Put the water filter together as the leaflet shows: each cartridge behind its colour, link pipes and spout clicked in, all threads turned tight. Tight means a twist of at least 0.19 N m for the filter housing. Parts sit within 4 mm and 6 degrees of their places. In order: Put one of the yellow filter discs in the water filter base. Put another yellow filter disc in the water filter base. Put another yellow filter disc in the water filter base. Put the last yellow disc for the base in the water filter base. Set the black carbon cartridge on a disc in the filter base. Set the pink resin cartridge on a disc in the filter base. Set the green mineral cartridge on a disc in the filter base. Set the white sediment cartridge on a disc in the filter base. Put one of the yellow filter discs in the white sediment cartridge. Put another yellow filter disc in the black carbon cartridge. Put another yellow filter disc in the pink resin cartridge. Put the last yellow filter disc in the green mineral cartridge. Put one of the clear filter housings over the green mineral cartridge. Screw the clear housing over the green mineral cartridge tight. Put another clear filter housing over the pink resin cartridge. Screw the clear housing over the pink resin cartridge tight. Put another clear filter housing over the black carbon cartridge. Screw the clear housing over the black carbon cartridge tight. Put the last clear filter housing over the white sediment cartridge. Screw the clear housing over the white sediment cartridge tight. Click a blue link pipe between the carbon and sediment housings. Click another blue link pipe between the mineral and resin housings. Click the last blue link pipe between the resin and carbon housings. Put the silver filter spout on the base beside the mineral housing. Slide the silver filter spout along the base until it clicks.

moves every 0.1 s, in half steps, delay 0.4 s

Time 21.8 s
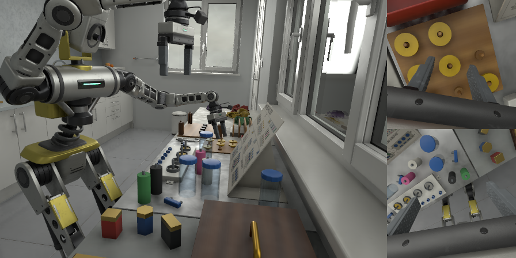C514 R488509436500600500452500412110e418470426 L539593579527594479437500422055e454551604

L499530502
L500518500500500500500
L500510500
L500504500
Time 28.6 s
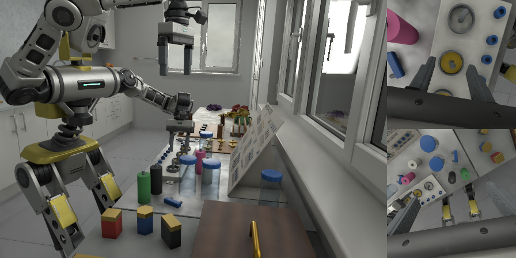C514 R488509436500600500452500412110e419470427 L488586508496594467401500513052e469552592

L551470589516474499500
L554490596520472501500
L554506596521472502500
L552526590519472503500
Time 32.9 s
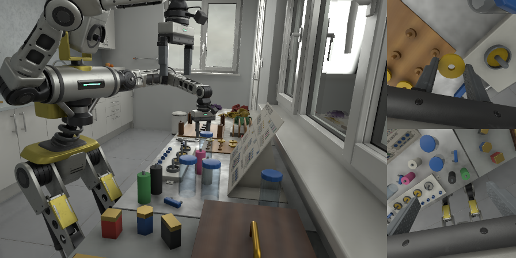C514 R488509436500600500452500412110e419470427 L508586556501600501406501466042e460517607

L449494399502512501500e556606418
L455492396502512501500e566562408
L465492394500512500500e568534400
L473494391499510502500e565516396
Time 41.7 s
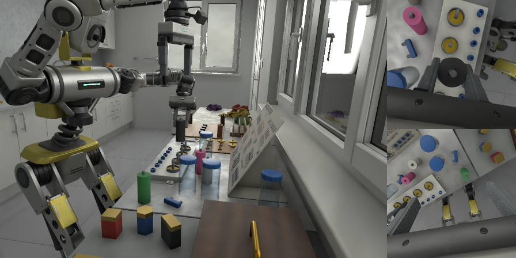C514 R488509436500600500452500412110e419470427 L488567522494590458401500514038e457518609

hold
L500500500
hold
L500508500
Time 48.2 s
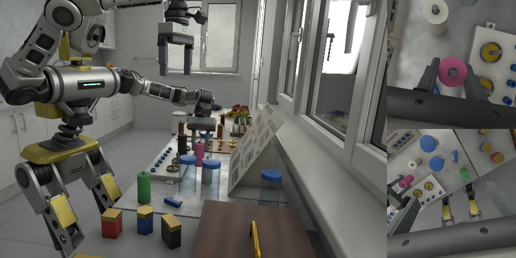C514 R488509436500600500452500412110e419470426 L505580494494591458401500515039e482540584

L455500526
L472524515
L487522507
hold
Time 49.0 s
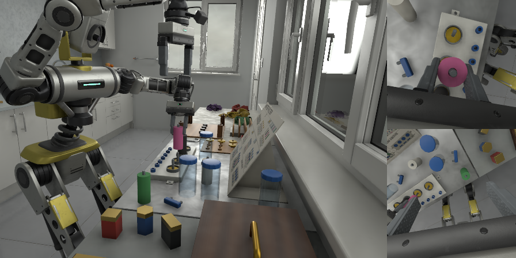C514 R488509436500600500452500412110e419470427 L486570504494591458401500515039e474532596

L501526498
L500528500
L500532500
L500536500
L500534500
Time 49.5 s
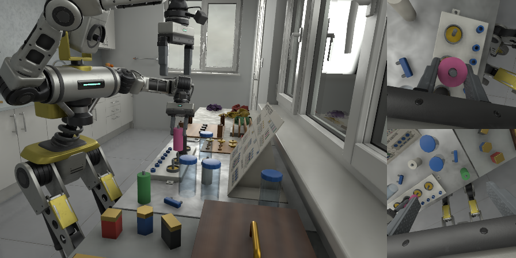C514 R488509436500600500452500412110e419470427 L486572504494591458401500515039e473533596

L500526500
L500518500
L500512500
L500506500
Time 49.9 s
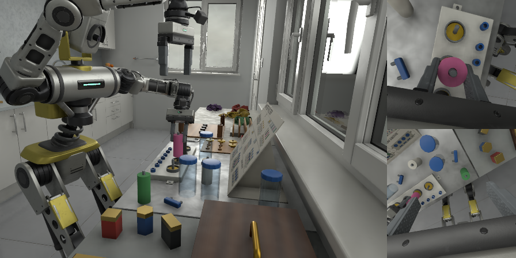C514 R488509436500600500452500412110e419470427 L486580504494591458401500515039e473535597

hold
hold
L500500500502500501517
hold
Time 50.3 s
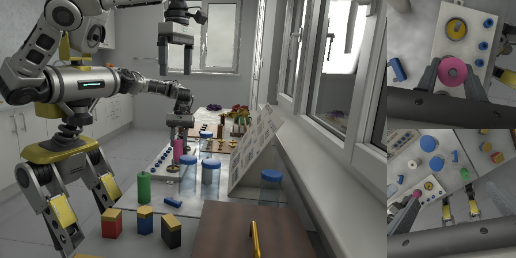C514 R488509436500600500452500412110e419470427 L486584504494591458401500515039e472535597

L500500500500500500500
hold
R489508494 L500482500
R471526483500502500500 L500452500e504482500
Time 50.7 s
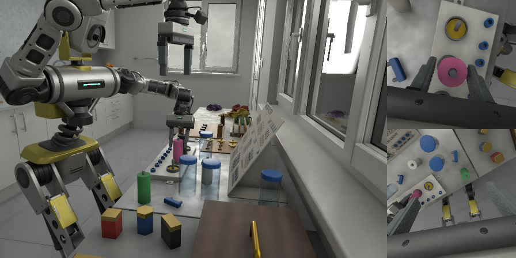C514 R488509436500600500452500412110e419470427 L486584504493591459401500515056e473535597

R450544470500506500500e448486435 L497424492e514480491
R435560464500508500500e437490422 L493410478500504500500
R430570461500510500500e433496425 L485426451500510500513
R426574460502512501500e436510424 L475462422500518500500
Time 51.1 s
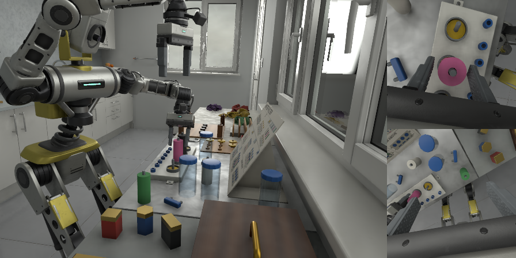C514 R486512435500600500452500412110e415468423 L486579504494591459401500515056e473534597

R426574460502514501500e439520426 L468494400500528500500
R426574460500514500500e442530425 L465506394500534500500
R426574460499514502500e443534432 L466510397500536500500
R426574460499514502500e444544435 L466510401500538500500
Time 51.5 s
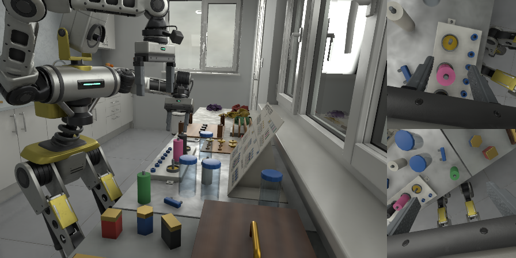C514 R471526426500600500445500416110e402468407 L483565494491591459402500522069e482535585

R428574461502514501500e441556436 L466510404500538500500
R428574461502514501500e439564439 L467510407500538500500
R430570461500512500500e441570445 L466510404498538499500
R435566464499510502500e442574452 L467510399497538501500
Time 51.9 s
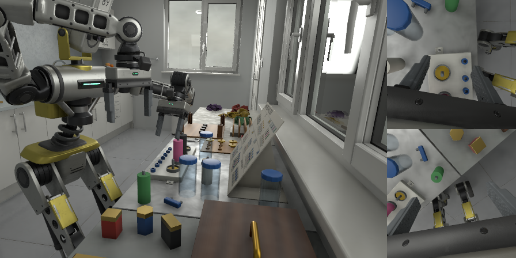C514 R456542417500600500437500423110e389476391 L476567472480591464412500547069e492541560

R444558469499508502500e449564464 L468510400497534501500
R457546475 L470512406500526500500
R472528485500502500500 L476516425498518499500
R488514494 L485530450498510499500
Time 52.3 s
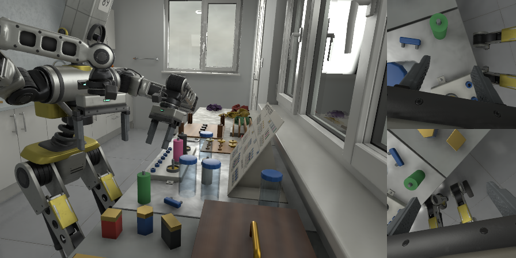C514 R441557409500600500430501429110e376490379 L469569451470591471429499570069e493542535

L494530472
hold
hold
hold
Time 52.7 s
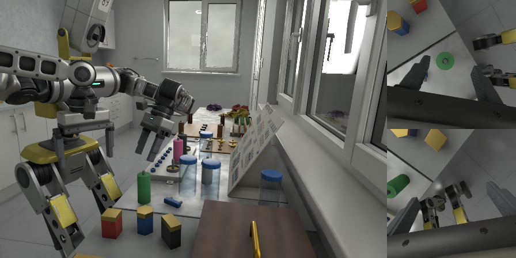C514 R434564405500600500428500430110e370497376 L464573435466591476441499580069e488542518

hold
L500522500
L500544500
L500560500
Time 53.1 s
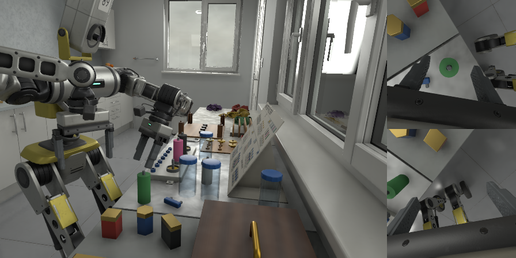C514 R435564405500600500428500430110e370497376 L464575433466591475440500580069e488543517

L500560500
L500550500
L500534500
L500518500
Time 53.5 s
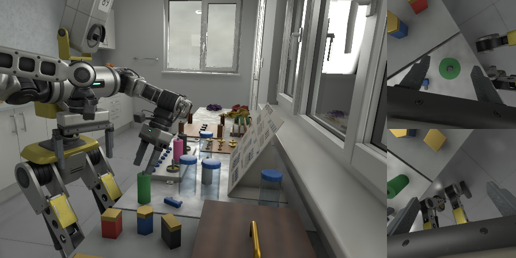C514 R435564405500600500428500430110e370497376 L464583433466591475440500580069e487547518

L500508500
L500504500
hold
hold
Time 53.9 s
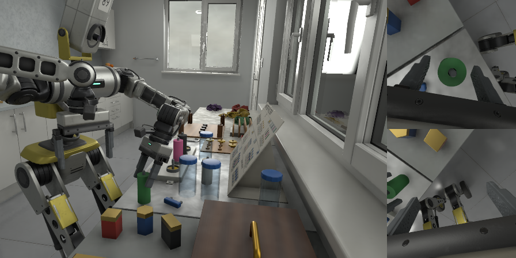C514 R435564405500600500428500430110e370497376 L464591433466591475440500580069e485550518

L500500500500500500460
L500500500500502500460
L500500500500502500460
L500500500500500500490
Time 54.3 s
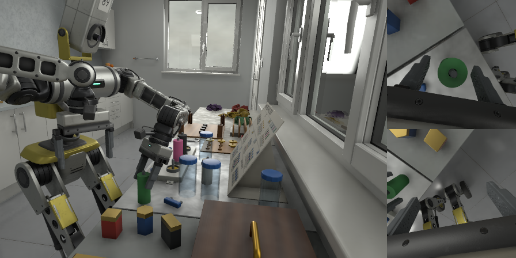C514 R435564405500600500428500430110e370497376 L464591433466591475440500580069e485551519

L500500500500500500490
L500500500500500500490
hold
hold
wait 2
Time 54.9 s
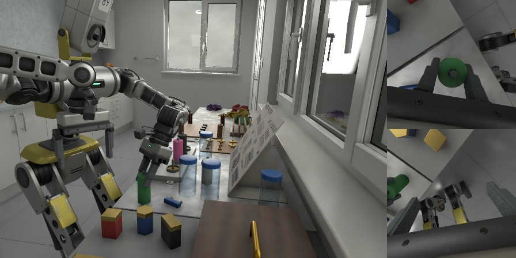C514 R435564405500600500428500430110e370497376 L464591433466591475441500581039e485551518

L501470503
L503442508
L514434534500496500500
L526444563500492500500
L534454583500488500500e529484583
L535464590500486500500e524486593
L534468594500484500500e517488599
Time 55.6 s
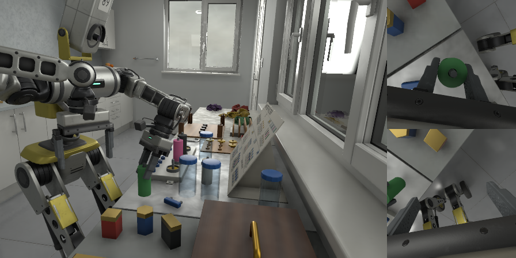C514 R435564405500600500428500430110e370497376 L465582436467591475440500580039e488547521

L536470595502484501500
L536470595501484503500
L535470593501484503500
L534476587502486501500
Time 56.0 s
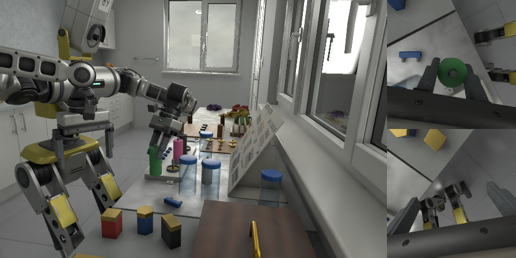C514 R435564405500600500428500430110e370497376 L471574453469591471433501574039e492545535

L529486578500490500500
L521510556500494500500
L512526533
L507522513
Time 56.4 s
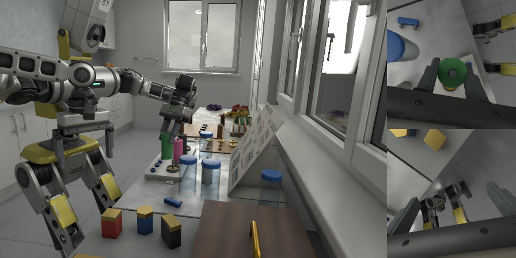C514 R435564406500600500428500430110e370497376 L478568473472591468424500566039e492542556

L503508504
hold
hold
L498510499
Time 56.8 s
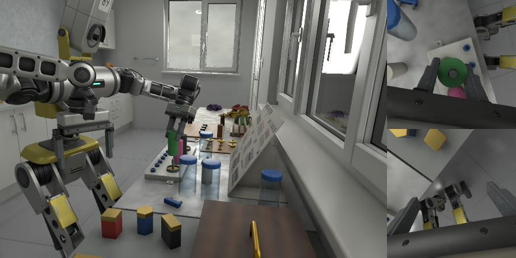C514 R435564405500600500428500430110e370497376 L482570483474591467422500563039e489541569

L498518499
L498524499
L500526500
L500534500
L500538500
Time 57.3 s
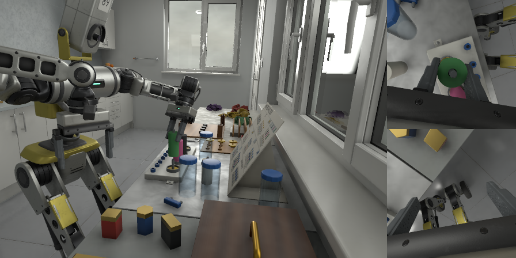C514 R435564405500600500428500430110e370497376 L482572483474591467422500563039e488542570

L502534501
L500526500
L500518500
L500512500
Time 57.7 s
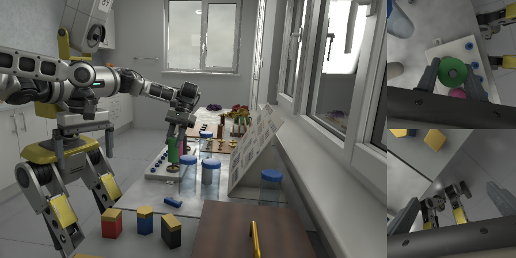C514 R435564405500600500428500430110e370497376 L482578483474591467422500563039e487545571

L500506500
hold
hold
L500500500500500500516
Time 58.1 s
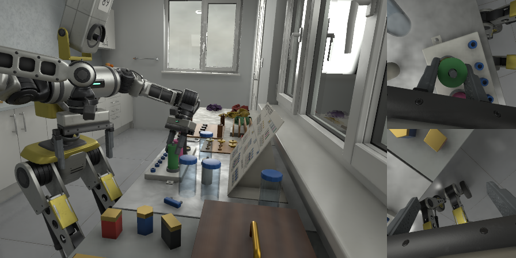C514 R435564405500600500428500430110e370497376 L482584483474591467422500563039e486547571

hold
hold
hold
L500496500
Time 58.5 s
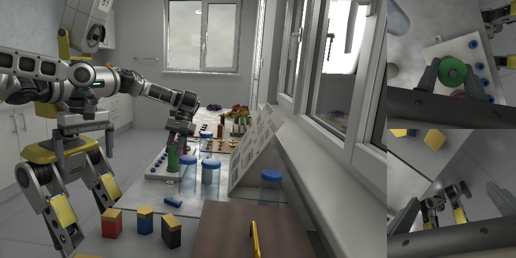C514 R435564405500600500428500430110e370497376 L482584483474591467422500563044e486547571

L500472500
L503442499
L508420497500498500500e517462489
L518416491502496501513e520462479
L547442479502490501500
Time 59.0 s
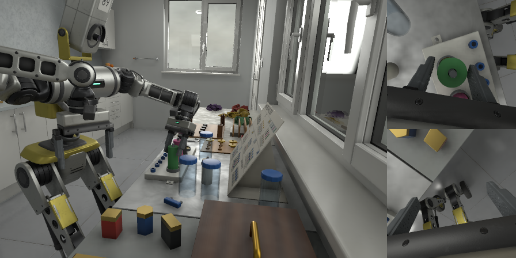C514 R435564405500600500428500430110e370497376 L482584483474591467422500563055e486547571

L576474467500484500500
R500500500 L592504462500476500500
L593520460500474500500
L587526462498476499500
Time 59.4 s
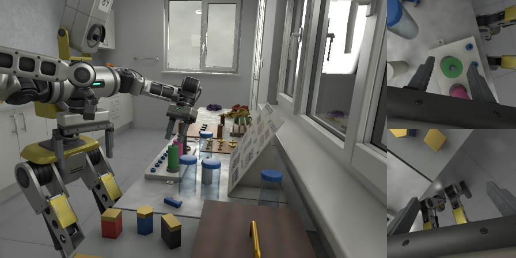C514 R435564406500600500428500430110e370497376 L484569482474591467421500561066e489540569

L577526468498480499500
L555532477499488497500
L534536486501494498500
L514526494
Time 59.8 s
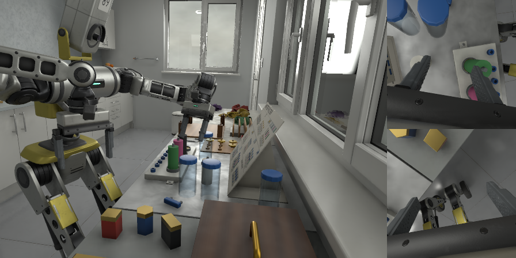C514 R434564406500600500428500430110e370497376 L504568474479591463412499547068e492540558

hold
hold
hold
L500520500498500499500
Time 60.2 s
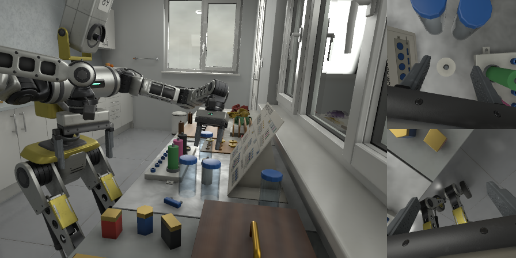C514 R435564405500600500428500430110e370497376 L514574470483591462408499540068e493541554

L500544500
L502560501
L503560499
L500548500
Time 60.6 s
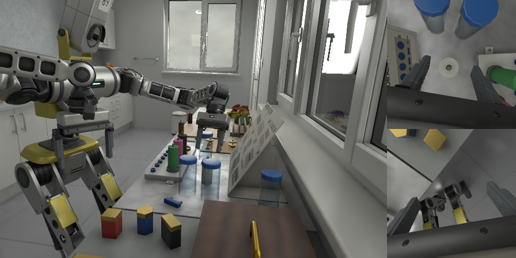C514 R435564405500600500428500430110e370497376 L514575470483591462408500540068e493542554

L498532499e498506504
L500520500
L502510501
L500504500
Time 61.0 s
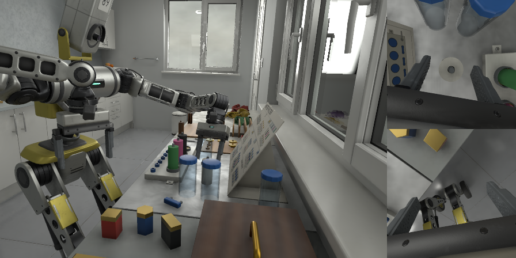C514 R435564405500600500428500430110e370497376 L515587470483591461408500540068e491547554

hold
L500500500500500500460
L500500500500500500460
L500500500500500500460
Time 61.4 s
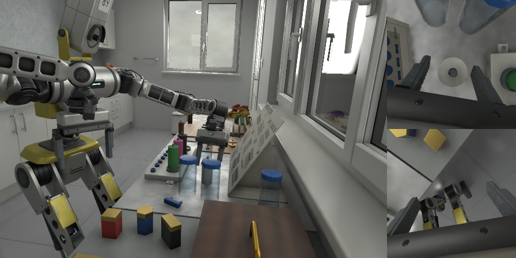C514 R434564405500600500428500430110e370497376 L515591470483591461408500540068e491547555

L500498500500500500490
L500498500500500500490
L500498500500500500490
hold
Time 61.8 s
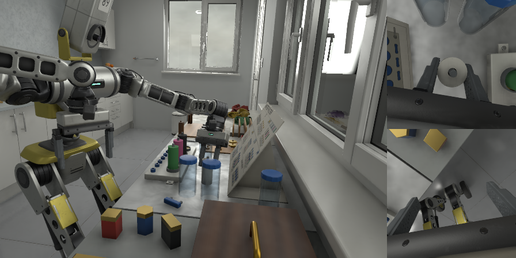C514 R435564405500600500428500430110e370497376 L515591470483591461408500540039e491548555

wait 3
L499470502
L498442508500498500500
L491432536500492500500
L482440565500488500500
L476446585500482500500
L474452590499478502500
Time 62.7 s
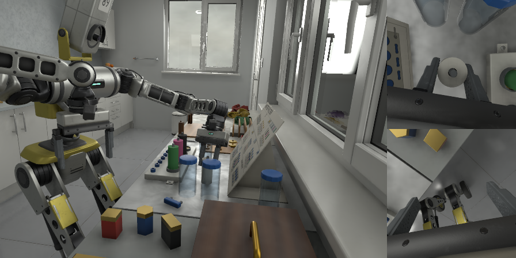C514 R435564405500600500428500430110e370497376 L514589470483591461408500540039e491547555

L473456592499472502500
L474458594501470503500
L474456594501468503500
L475456593502466501500
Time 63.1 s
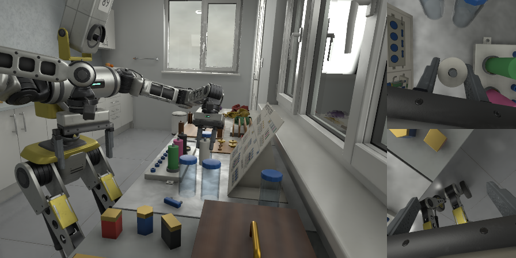C514 R435564406500600500428500430110e370497376 L511574484489591459404501529039e488540573

L475456593500464500500
L476458594499464502500
L475462595499466502500
L474470597502468501500
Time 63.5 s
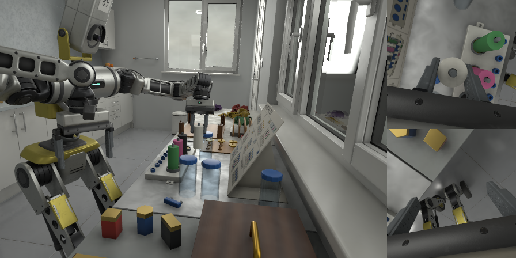C514 R435564405500600500428500430110e370497376 L506566501496590457401501510039e480534589

L473494596502472501500e381426556
L475522593499476502500e377436542
L480546578499482502500
L486560558500488500500
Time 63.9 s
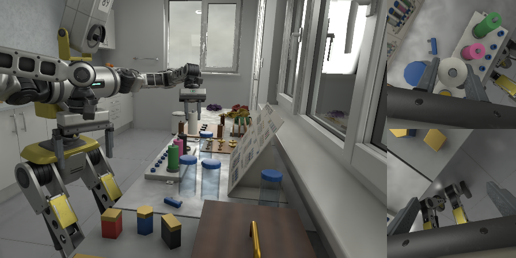C514 R435564405500600500428500430110e370497376 L499556524509590458402501481039e456516610

L490560537
L492548525500496500500
L495526513
L498508504
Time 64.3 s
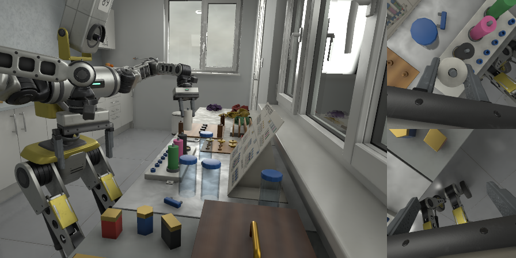C514 R434564406500600500428500430110e370497376 L494562542515590460406500465039e435506616

hold
hold
hold
hold
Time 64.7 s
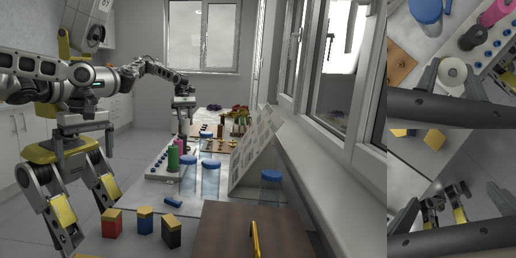C514 R435564406500600500428500430110e370497376 L493570546516590460407500463039e432504616

L503500499
hold
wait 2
L500506500503500499500
L500514500
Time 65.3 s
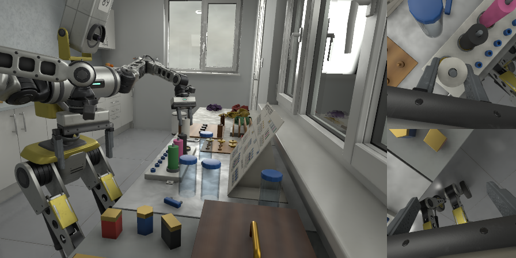C514 R435564405500600500428500430110e370497376 L493571546516590460407500463039e433504616

L500522500
L500528500
L499534502
L500536500
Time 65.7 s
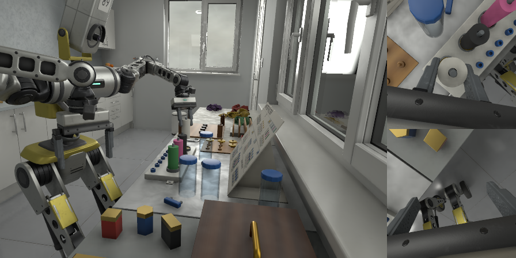C514 R435564405500600500428500430110e370497376 L493572546516591461407501463039e434504616

L500532500
L500526500
L499518502
L500512500
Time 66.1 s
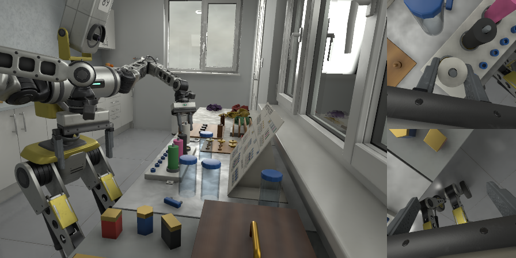C514 R435564405500600500428500430110e370497376 L493579546516591461407501463039e436505615

L500506500
hold
hold
hold
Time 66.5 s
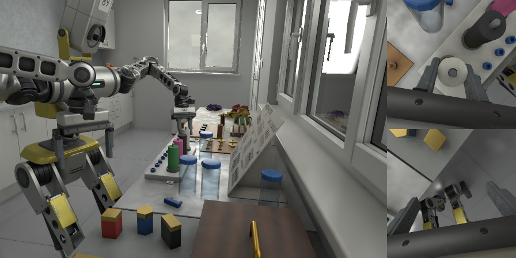C514 R435564405500600500428500430110e370497376 L493583546516591461407501463039e437505615

L502500501500500500516
hold
L500500500
hold
L500482500
L500452500
